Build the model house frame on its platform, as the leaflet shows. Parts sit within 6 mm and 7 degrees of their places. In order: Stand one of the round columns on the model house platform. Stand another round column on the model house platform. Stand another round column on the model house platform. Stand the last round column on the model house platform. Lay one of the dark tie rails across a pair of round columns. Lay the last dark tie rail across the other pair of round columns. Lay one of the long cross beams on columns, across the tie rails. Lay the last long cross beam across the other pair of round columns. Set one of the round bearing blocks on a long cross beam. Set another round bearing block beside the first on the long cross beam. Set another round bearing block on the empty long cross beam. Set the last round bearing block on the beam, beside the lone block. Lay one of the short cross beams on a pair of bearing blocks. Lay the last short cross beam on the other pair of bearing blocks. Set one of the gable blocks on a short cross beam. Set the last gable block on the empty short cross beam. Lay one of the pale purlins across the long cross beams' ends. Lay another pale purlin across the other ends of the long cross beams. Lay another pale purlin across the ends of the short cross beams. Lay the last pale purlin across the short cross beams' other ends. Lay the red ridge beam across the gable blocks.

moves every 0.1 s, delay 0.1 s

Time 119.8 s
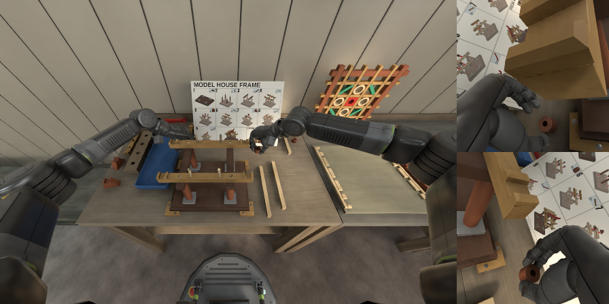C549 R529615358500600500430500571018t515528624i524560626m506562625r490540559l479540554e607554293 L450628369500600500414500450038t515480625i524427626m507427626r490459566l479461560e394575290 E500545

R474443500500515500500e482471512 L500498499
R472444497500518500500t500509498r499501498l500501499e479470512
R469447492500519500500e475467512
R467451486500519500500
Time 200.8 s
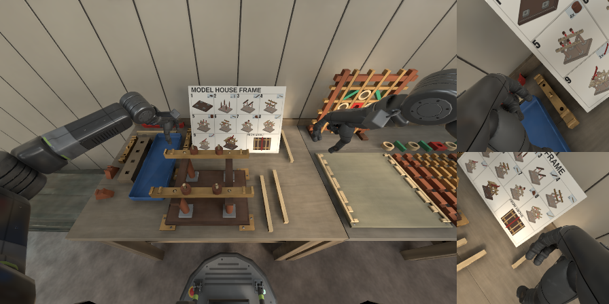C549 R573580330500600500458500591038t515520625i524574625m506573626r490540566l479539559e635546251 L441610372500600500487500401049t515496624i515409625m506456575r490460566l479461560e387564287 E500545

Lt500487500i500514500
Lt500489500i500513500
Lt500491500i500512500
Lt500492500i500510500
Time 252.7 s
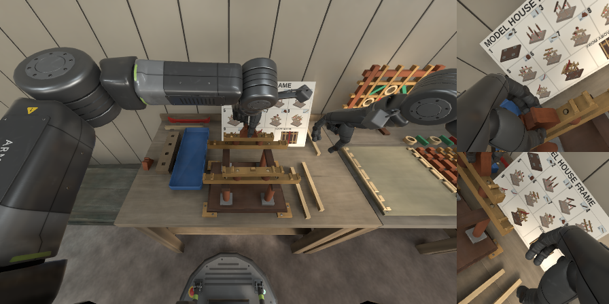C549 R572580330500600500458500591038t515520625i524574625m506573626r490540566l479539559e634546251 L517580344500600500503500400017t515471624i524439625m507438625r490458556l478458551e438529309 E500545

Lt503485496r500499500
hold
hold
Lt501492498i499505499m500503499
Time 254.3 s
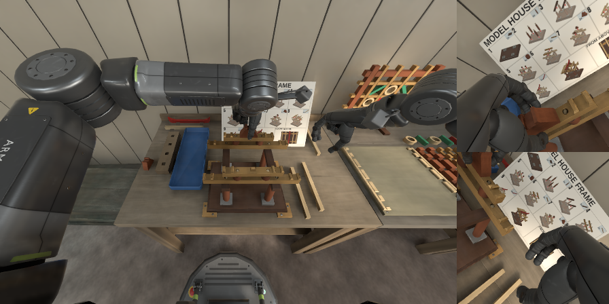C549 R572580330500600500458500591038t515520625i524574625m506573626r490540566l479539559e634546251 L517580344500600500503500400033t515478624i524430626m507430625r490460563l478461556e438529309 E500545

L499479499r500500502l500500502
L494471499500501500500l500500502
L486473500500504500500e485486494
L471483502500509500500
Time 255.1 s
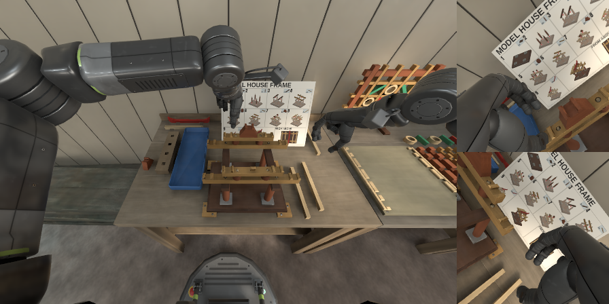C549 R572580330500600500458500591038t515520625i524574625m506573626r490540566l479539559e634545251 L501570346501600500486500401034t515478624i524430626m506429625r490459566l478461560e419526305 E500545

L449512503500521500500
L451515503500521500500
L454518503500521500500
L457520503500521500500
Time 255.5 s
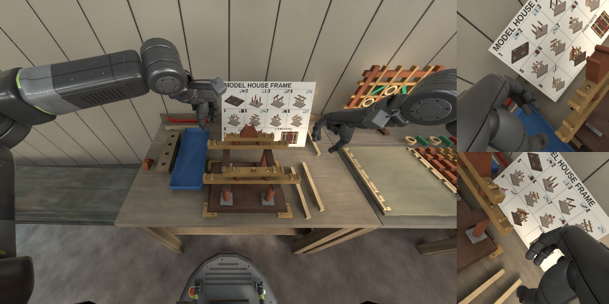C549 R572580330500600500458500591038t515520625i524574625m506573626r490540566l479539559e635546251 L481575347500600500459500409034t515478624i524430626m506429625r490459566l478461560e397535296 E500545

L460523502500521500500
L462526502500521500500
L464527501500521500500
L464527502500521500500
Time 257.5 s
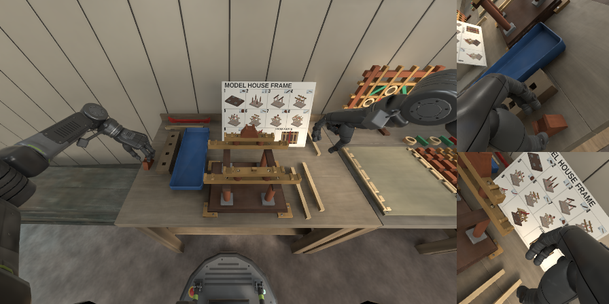C549 R573580330500600499458500591038t515520625i524574625m506573626r490540566l479539559e635546251 L409626353500600500400500509034t515478624i524430626m506429625r490459566l478461560e384565284 E500545

hold
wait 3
L501498499
hold
hold
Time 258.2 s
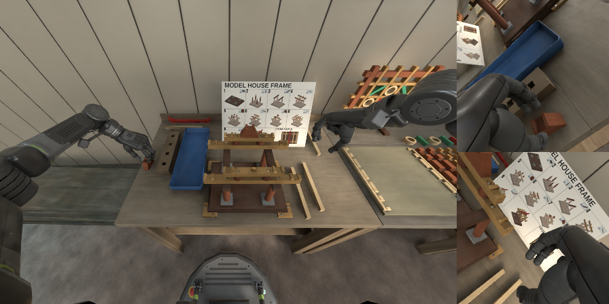C549 R573580330500600500458500591038t515520625i524574625m506573626r490540566l479539559e635546251 L409627353500600500400500509034t515478624i524430626m506429625r490459566l478461560e384565284 E500545

hold
L501506500
L501513501
L501518501500500499500
L500517500
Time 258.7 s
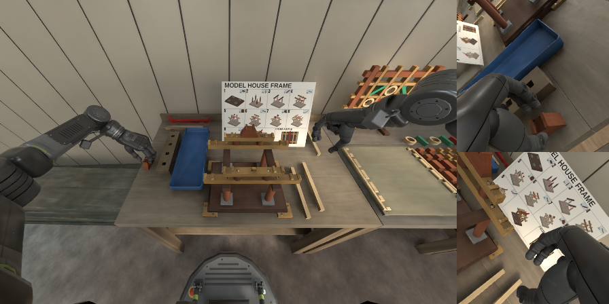C549 R572580330500600500458500591038t515520625i524574625m506573626r490540566l479539559e635546251 L409629353500600500400500509034t515478624i524430626m506429625r490459566l478461560e385566285 E500545

L500514499
L500509499
L499504499
L499501499
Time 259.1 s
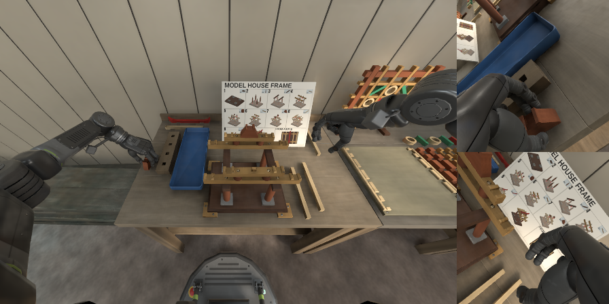C549 R573580330500600500458500591038t515520625i524574625m506573626r490540566l479539559e635546251 L409635353501600500400501509034t515478624i524430626m506429625r490459566l478461560e386569285 E500545

hold
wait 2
Lt500495500i500506500m500505500
hold
Lt500495500i500507500m500505500
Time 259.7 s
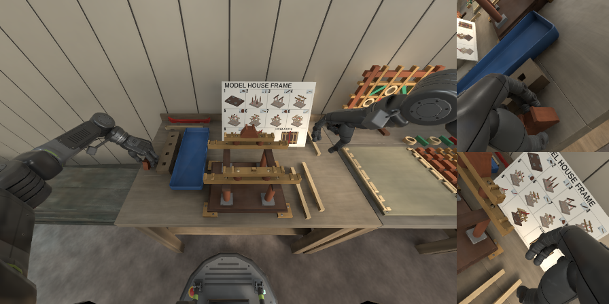C549 R573580330500600500458500591038t515520625i524574625m506573626r490540566l479539559e635546251 L409635353501600500400501509032t515477624i524431626m506430625r490459566l478461560e387569286 E500545

Lt500495500i500507500m500505500
Lt500496500i500507500m500505500
Lt499500500i500502499m500505500
Lm500503500
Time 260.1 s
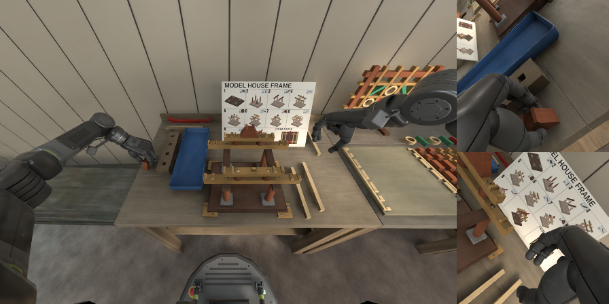C549 R573580330500600500458500591038t515520625i524574625m506573626r490540566l479539559e635546251 L409635353501600500400501509020t515472625i524438626m506437626r490459566l478461560e387569286 E500545

Lt501492498i499505498m500502499
Lt502486496i499508498m500503498r500500497l501500498
Lt502482495i499510498m500505497
L501494499m500506497r500500497l501499497
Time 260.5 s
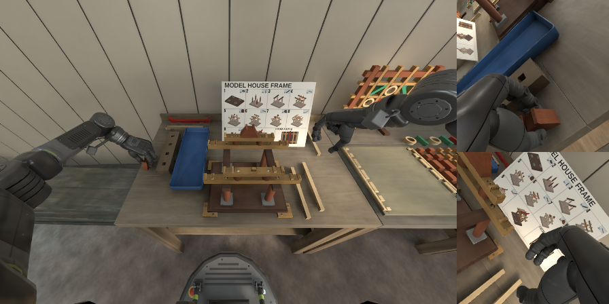C549 R573580330500600500458500591038t515520625i524574625m506573626r490540566l479539559e635546251 L409635353501600500400501509018t515472624i524440626m506438625r490459565l479461559e387569286 E500545

L501486499t502485496r500500497l501500497
L506476497501497500500l501500497e488487492
L516469493501493500500r500500497l500500498
L529465487500488500500t502484496r500500497l500500498
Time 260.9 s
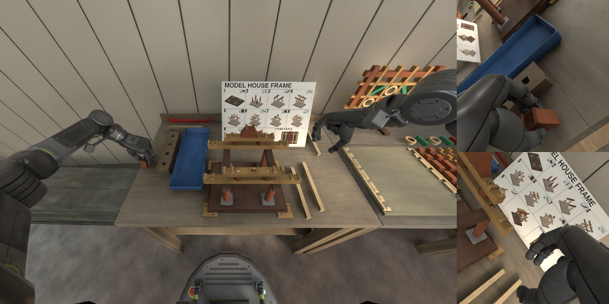C549 R573580330500600499458500591038t515520625i524574625m506573626r490540566l479539559e635546251 L410631353501600500400501508017t515471624i525440626m506438625r490459561l479461555e385567284 E500545

L538465483500485500500
L544466481500482500500r500499497l500499498
L546467480500481500500
L546470480500480499500e488484484
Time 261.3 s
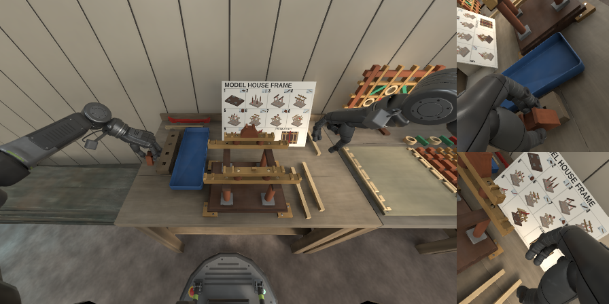C549 R573580330500600500458500591038t515520625i524574625m506573626r490540566l479539559e635546251 L423618348500600501401500489017t515471625i525440626m506438625r490459558l479460553e377561275 E500545

L545472481500480499500r500499499l500499499
L543474482500480499500
L542475482499480499500
L541476483499479499500t503484496r499499499l500499499
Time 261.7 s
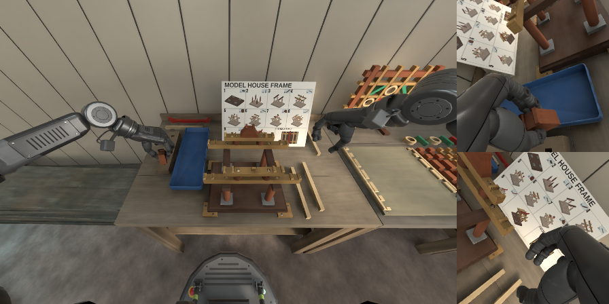C549 R572580330500600500458500591038t515520625i524574625m506573626r490540566l479539559e635546251 L440607341500600501407500463017t515471625i525440626m506438625r490458557l478459552e373556271 E500545

L541476484500479499500
L540476484500479500500
L539475484500480500500
L538474485500479499500e514484521
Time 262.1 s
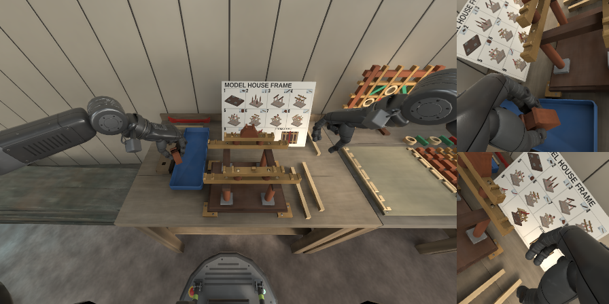C549 R572580330500600500458500591038t515520625i524574625m506573626r490540566l479539559e635546251 L456598334500600501421500439017t515471625i525440626m506438625r490457556l478458551e374551274 E500545

L536473485500479499500
L536473484499479500500
L537473483499480500500
L540474483500480500500
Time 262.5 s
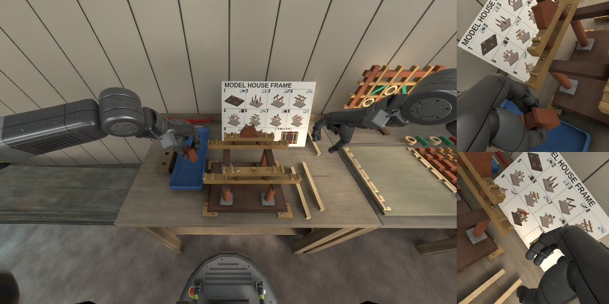C549 R572580330500600500458500591038t515520625i524574625m506573626r490540566l479539559e635546251 L471588328500600501440500420017t515471625i525440626m506438625r490457556l478458551e381545283 E500545

L542477482500479499500
L545479480500479499500e556470536
L547481479500479500500e563468533
L549482478500480500500e572467528
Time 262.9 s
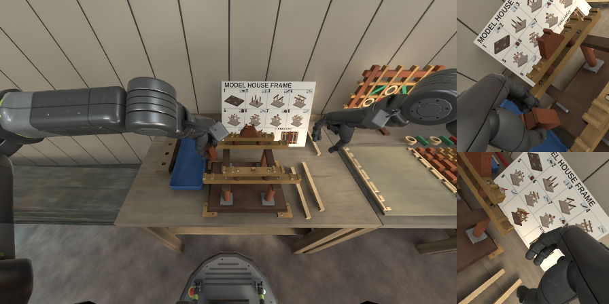C549 R572580330500600500458500591038t515520625i524574625m506573626r490540566l479539559e635546251 L487579321500600501464501407017t515471625i525440626m506438625r490457556l478458551e398536297 E500545

L551484477499481500500
L550487478500483500500
L545491479500486500500e566473504
L535496484500489500500e551474497
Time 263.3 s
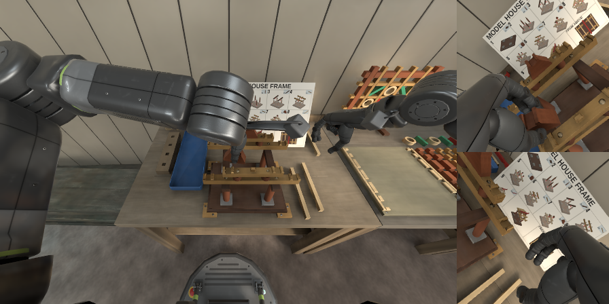C548 R572581330500600500458500591038t515520625i524574625m506573626r490540566l479539559e634546251 L507573313499600500489500401017t515471625i525440626m506438625r490457556l478458551e427525307 E500545

L520504490500493499500e531484496
L508507495
L501505498
hold
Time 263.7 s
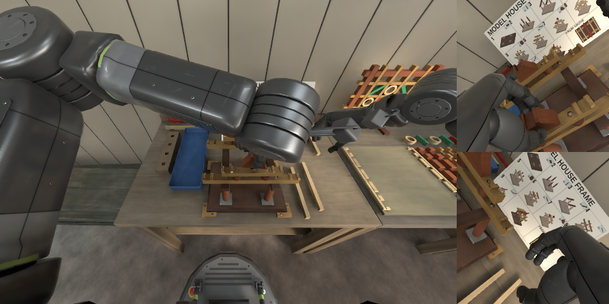C548 R572580330500600500458500591038t515520625i524574625m506573626r490540566l479539559e634546252 L517574309499600501500501400017t515471625i525440626m506438625r490457556l478458551e440518306 E500545

hold
hold
L498502500501496497500
L496505502502492494500
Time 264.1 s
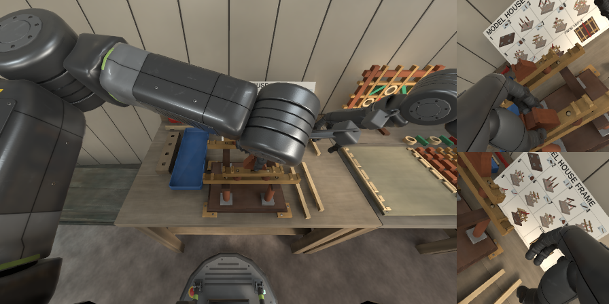C549 R572580330500600500458500591038t515520625i524574625m506573626r490540566l479539559e634546251 L517574309500600500500500400017t515471625i525440626m506438625r490457556l478458551e441518306 E500545

L496505502502493494500
L497503501
L499504499
L499505499t504484495i497510496
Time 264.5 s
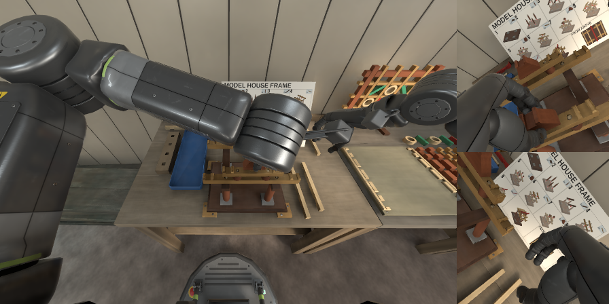C549 R572580330500600500458500591038t515520625i524574625m506573626r490540566l479539559e634546251 L517576310506600503508502400017t515471625i525440626m506438625r490457556l478458551e440520306 E500545

L500506499
L499506499
L499506499
L499505499
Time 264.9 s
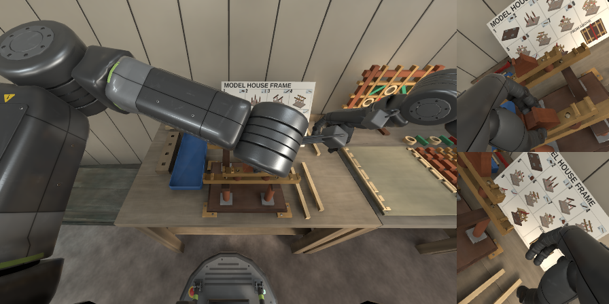C549 R572580330500600500458500591038t515520625i524574625m506573626r490540566l479539559e634546251 L517579309506600503508502400017t516471624i523439626m506438625r490457556l478458551e441521307 E500545

hold
hold
hold
Lt501484496m500505499
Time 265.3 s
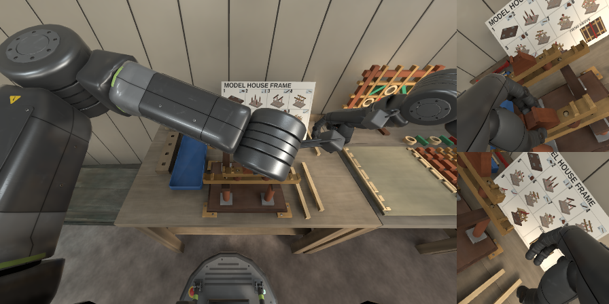C549 R572580330500600500458500591038t515520625i524574625m506573626r490540566l479539559e634546251 L517580309506600503508502400017t516471624i523439626m506438625r490457556l478458551e441522307 E500545

hold
L498499499
hold
hold
hold
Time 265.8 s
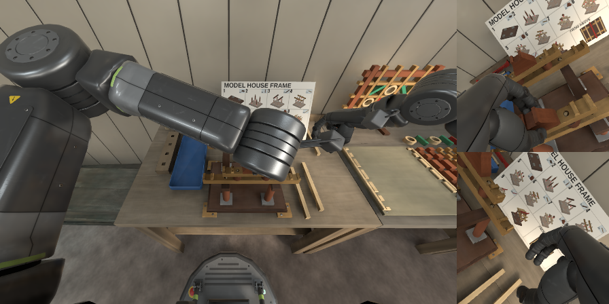C549 R572580330500600500458500591038t515520625i524574625m506573626r490540566l479539559e634546251 L516580309506600503508502400017t515471625i523439626m507438626r490457556l478458551e441522307 E500545

hold
R501507499500496500500t500506500i500495500m500494500 Lt501492498i500505499m500503499
R504515498500492500500 Lt499500500i500501500m500501500
R507522498500487500500t500506500i500495500m500494500 Lt500501500i500499500m500499500
R507524498501484500500t500502499i499499499m500498499 Lt500501500i499498500m500498500
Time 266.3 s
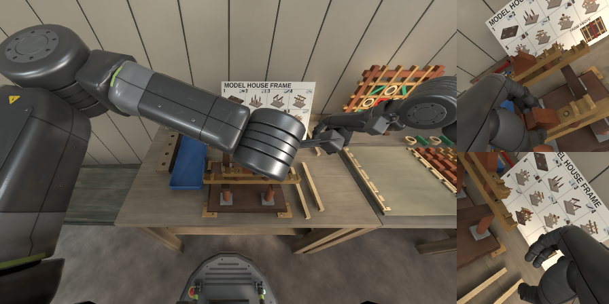C549 R573584330500600499452501588029t515525625i524569625m506568626r490540566l479539559e635546250 L516580309506600503508502400019t515472625i524439626m507438626r490457556l478458551e441522307 E500545

R508526498501481500500t500507498i499496499m500496498r500500499l500501499 Lt500501500i499498500m500497500
R507525497500481500500t500501500i500499500m500499500r500499500l501500500 Lt500502500i500497500m500497500
R507523498500481500500t500504499i500498500m500497499r500500499l501500499 Lt500507499i500491499m500493499r500500503l500501503
R506522498500481500500t500505499i500497500m500497500r500500497l501500497 Lt500504499i500492499r500501504
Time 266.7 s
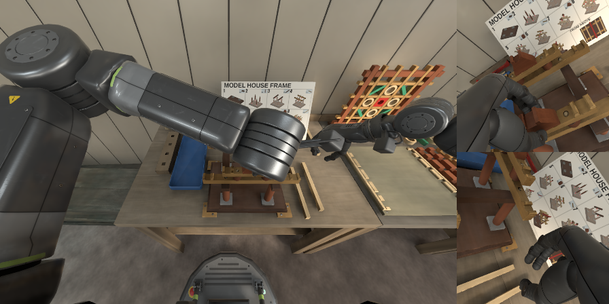C549 R576594329500600500432500573022t515529624i524567625m506565625r490540566l479539559e635549248 L516580309506600503508502400024t515474625i523436626m507434626r490457556l478458551e441522307 E500545

R506521498500480500500t500498500i500499500m500501500r500500501l500500501 Lr500502507l501502506
R506521498500480500500t500500501m500500501r500500501l500500501 Li500499500l501501503
R506521498500481500500t499496502m500502501r500500502 Lr500499503
R506521498501481500500t500498501l500500501 Lr500500502l500500502
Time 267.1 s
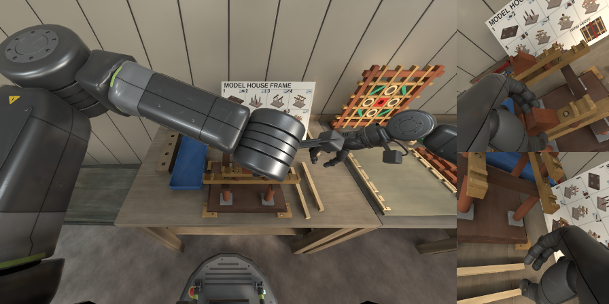C549 R579603329500600499415500553020t515530624i523565625m506565625r490540565l479539559e635551249 L516580309506600503508502400034t515478624i523429625m507429625r490459563l478460556e440522307 E500545

R506521497501481500500 Lr500500502
R505522497500481499500m500501500 L499497500r500501503
R505523498500481499500 L499487500r500500501l501500501
R505524498500480500500e495504516 L497476500r500501501
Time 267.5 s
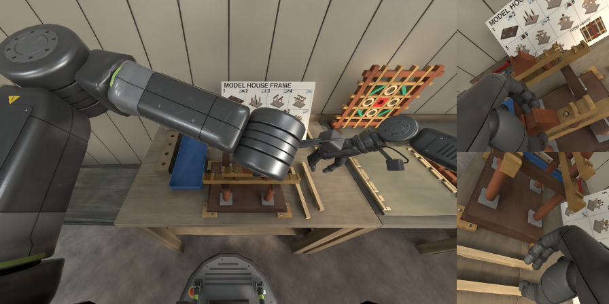C549 R582612328500600500405500530022t515528625i524565625m506566625r490540566l479539560e634553253 L516580309506600503508502400034t515478624i523429625m507429625r490459566l478460558e440522307 E500545

R505526498500481500500 L490473499l500500501
R505527498501482500500 L480477500500501500500l500501501
R504527498500486499500 L464482502500503501500
R502523499500491500500 L450486506499506501500
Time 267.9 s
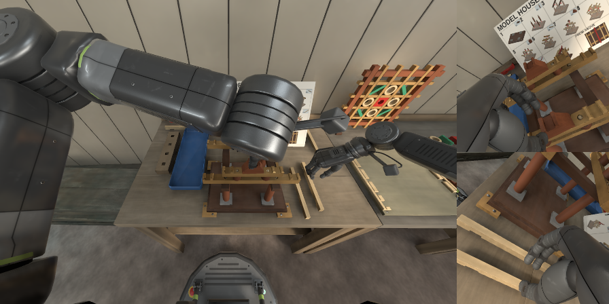C549 R584623327500600500400500505023t515528625i524565625m506566625r490540566l479539560e632555259 L512570310506600503507502400034t515478624i523429625m507429625r490460566l478461559e436518305 E500545

R499514500 L442492509499508501500e431507484
R499505499 L439498512499510501500
L441504514500511502500
L442509516500512502500
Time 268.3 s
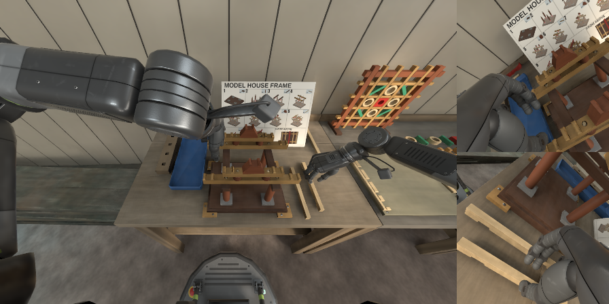C549 R585628327499600500400499500023t515528625i524565625m506566625r490540566l479539560e631557261 L490568314505600501495501400034t515478624i523429625m507429625r490460566l478461559e411521299 E500545

L444512517500511502500
R500499500 L444512518500511501500
L442511516500512501500
L441509515500512502500e455523448
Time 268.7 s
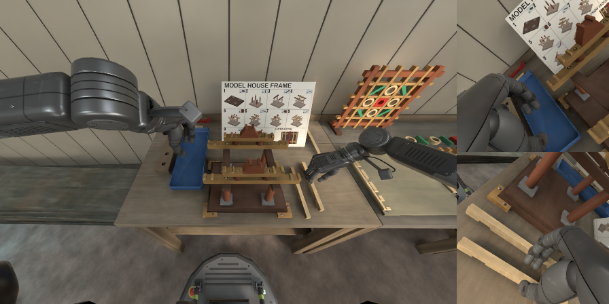C549 R585628327500600500400500500023t515528625i524565625m506566625r490540566l479539560e631557261 L468573321503600500480501402034t515478624i523429625m507429625r490460566l478461559e386533286 E500545

L440509513500511502500e462519447
L442509513500510501500
L442510512500510501500
L443510513500509501500
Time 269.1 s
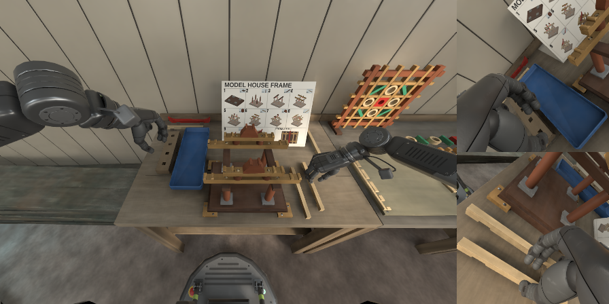C549 R585628327500600500400500500023t515528625i524565625m506566625r490540566l479539560e631557261 L445576326501600500466500406034t515478624i523429625m507429625r490460566l478461559e371541266 E500545

L452508511500507501500
L464505508500504501500
L480502504
hold
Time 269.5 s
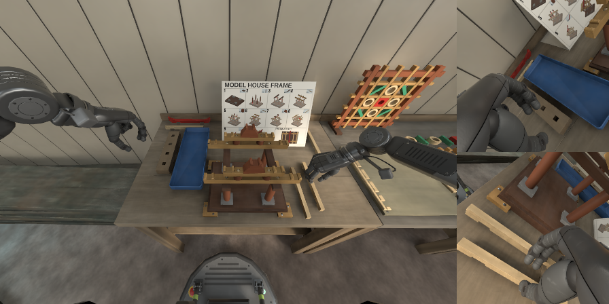C549 R585628327500600500400500500023t515528625i524565625m506566625r490540566l479539560e631557261 L428579330500600499458500409034t515478624i523429625m507429625r490460566l478461559e365546253 E500545

hold
hold
hold
hold
R500499500 L501500500
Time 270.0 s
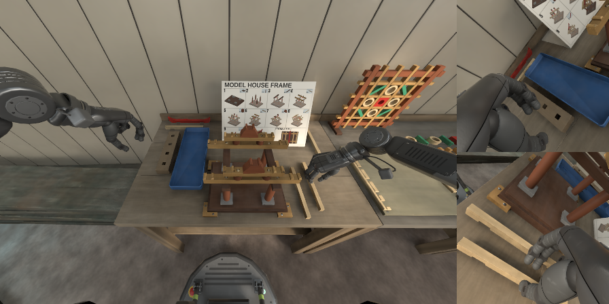C549 R585628327500600500400500500023t515528625i524565625m506566625r490540566l479539560e631557261 L427580331500600499458499409034t515478624i523429625m507429625r490460566l478461559e365546252 E500545

hold
L501500500
hold
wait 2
R501506500500500499500
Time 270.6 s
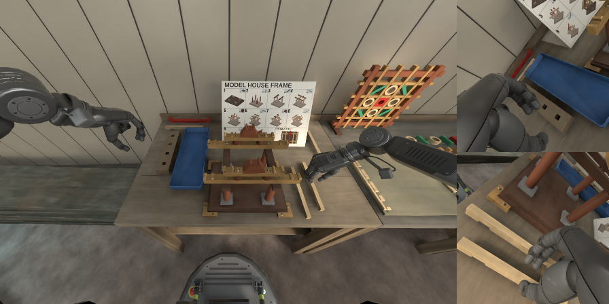C549 R585628328500600500400500500023t515528625i524565625m506566625r490540566l479539560e631557261 L428580331500600499458499409034t515478624i523429625m507429625r490460566l478461559e365546252 E500545

R501513500
R501518500
R500518500
R500514499
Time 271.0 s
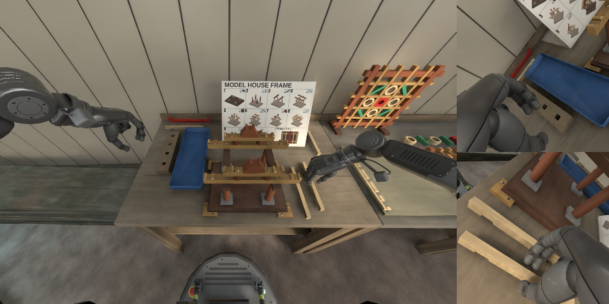C549 R586633328500600500400500500023t515528625i524565625m506566625r490540566l479539560e631559262 L428580331500600499458499409034t515478624i523429625m507429625r490460566l478461559e365546252 E500545

R500509499
R500504499
hold
hold
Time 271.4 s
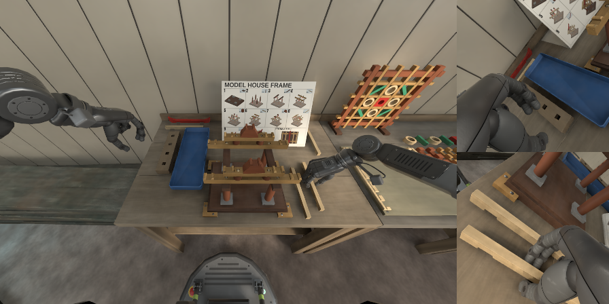C549 R586637328501600500400501500023t515528625i524565625m506566625r490540566l479539560e630560263 L428580331500600499458500409034t515478624i523429625m507429625r490460566l478461559e365546252 E500545

Rt500506500i500497501m500495500
hold
Ri500495500m500495500
Rt500506500i500493500m500495500
Rt500505500m500495500
